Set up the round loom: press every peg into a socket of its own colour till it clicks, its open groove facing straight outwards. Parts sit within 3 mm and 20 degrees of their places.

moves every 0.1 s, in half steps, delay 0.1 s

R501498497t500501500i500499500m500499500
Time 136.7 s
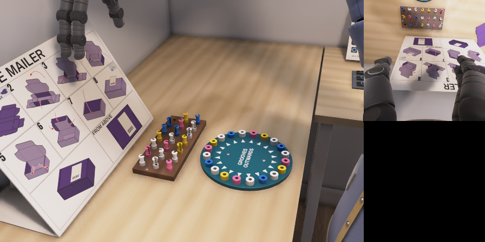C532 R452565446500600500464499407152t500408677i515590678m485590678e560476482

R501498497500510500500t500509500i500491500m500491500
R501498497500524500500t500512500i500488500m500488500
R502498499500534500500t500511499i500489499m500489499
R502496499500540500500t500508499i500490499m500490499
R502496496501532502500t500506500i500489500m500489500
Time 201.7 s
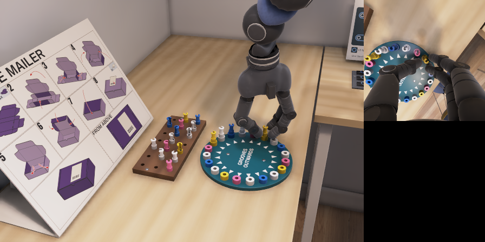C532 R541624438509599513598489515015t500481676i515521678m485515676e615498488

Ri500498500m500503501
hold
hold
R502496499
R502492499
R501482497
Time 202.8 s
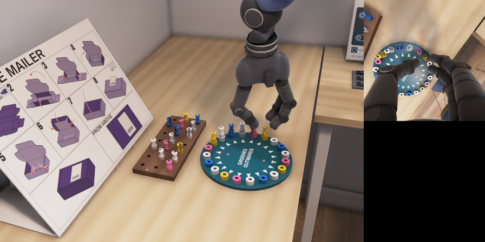C532 R539617439509599513598489515020t500478676i515521678m485521678e617495486

R418488518495496503500
R397494522495496503500e450516485
R390498525493496504500e443516483
R391498524494494506500e444518484
R411500521496496505500e452520489
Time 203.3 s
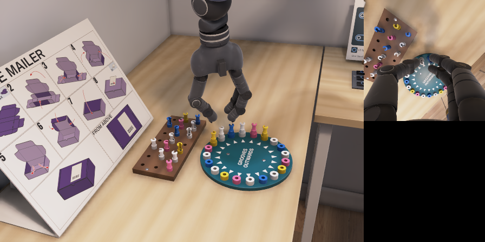C532 R513615445507599507598491519020t500478676i515521678m485521678e606497482

R433506515496498505500e461520492
R459514510498498504500e474520501
R483520504
R494516499
R499506496
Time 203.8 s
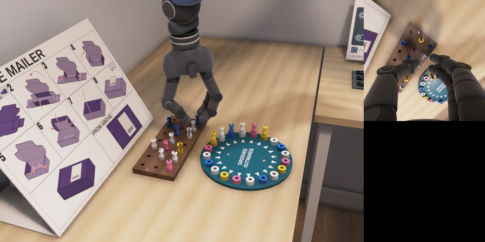C532 R500619449506600504597494521020t500478676i515521678m485521678e597501480

hold
R501498497
hold
R502498499
hold
hold
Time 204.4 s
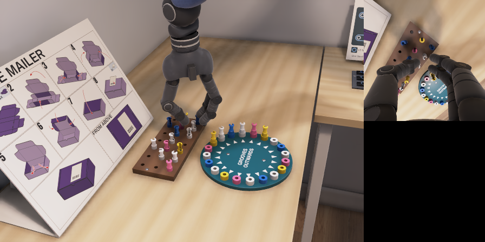C532 R500620448505600505598494521020t500478676i515521678m485521678e597502480

R502506499t500504500i500496500m500496500
R502516499t500505500i500495500m500495500
R502520499m500495500
R502518499t500505500i500495500m500495500
R502512499t500505500i500495500m500495500
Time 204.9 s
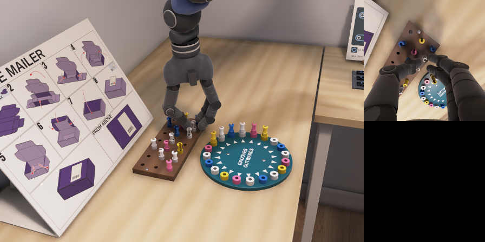C532 R500624449505600505597494521011t500483676i515517678m485516678e596504481

R502504499t500505500i500495500m500495500
R502500499t500505500i500495500m500495500
Rt500505500i500495500m500495500
Rt500501499i500498499m500499499
R501496497t500502498i500497498m500499499
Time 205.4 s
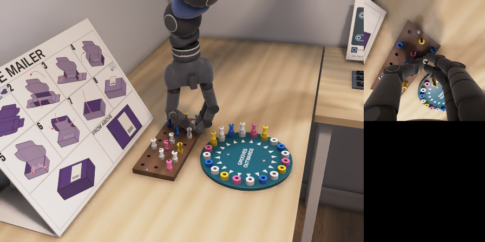C532 R500625449505600505598494521000t500489677i515512679m485509678e595505482

hold
Rt500505499i500495499m500498500
R502492499t500504499
R502486499
R501476497i500494498
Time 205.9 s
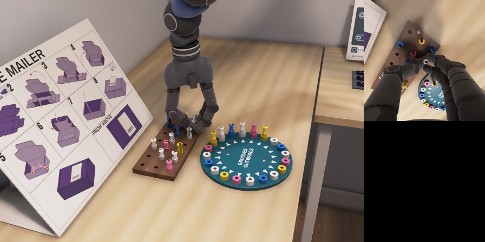C532 R500625449505600505598494521000t500490676i515512679m485507677e595505482

R502468496
R505462497500498500500
R511462495500494500500e516482492
R528466488500486500500e527478497
R550472481500476500500e540478507
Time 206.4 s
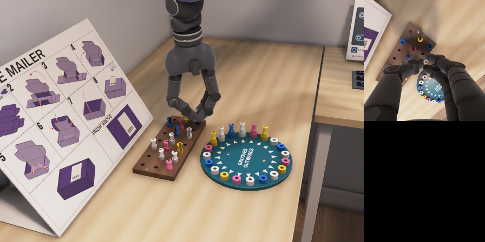C532 R502616448505600505597494525000t500490676i515512679m485507677e599501480

R574480475500464500500e554480517
R593488470500456500500e564482525
R603494467499450498500e570488530
R608498467499448498500e565514551
R605498466499450498500e560522554
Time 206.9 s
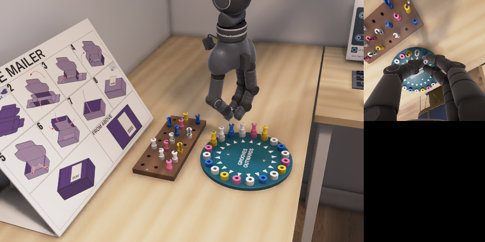C532 R525613441502600506580495560000t500490676i515512679m485507677e615494485

R598498471499452498500e559510538
R579502474499460498500e547504524
R561506479499470498500
R534518487499484496500
R517528493499492498500
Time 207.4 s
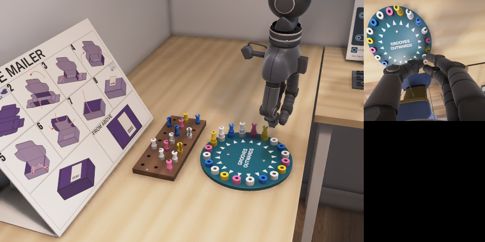C532 R546614434499600506553495584000t500490676i515512679m485507677e630497494

R507528496499496498500
R503522498
R501512497
R501506497
hold
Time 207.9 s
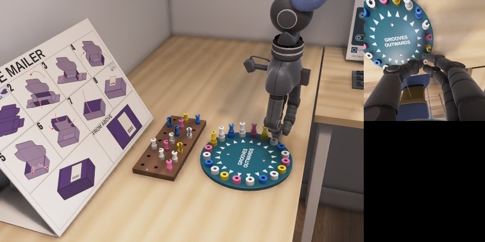C532 R548621434500600506551495586000t500490676i515512679m485507677e628500496

hold
hold
hold
R502498499
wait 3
R498498497503506493500
R498500497506510487500
